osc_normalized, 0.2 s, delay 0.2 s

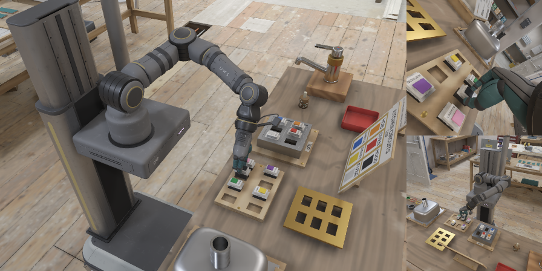R 434 24 51, 0 0 -100, 1 -100 0, 9, tips 13 23 105, 13 51 106, 5 37 59. Base. Camera 671 -627 787, -36 66 -66, 89 45 -4

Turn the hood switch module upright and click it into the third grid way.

[0.027, 0.054, 0.105, 0.002, -0.001, 0.348, 1.00, 0.000, 0.000, 0.000, 0.000, 0.000, 0.000, 0.000, 0.000, 0.000, 0.000, 0.000, 0.000]
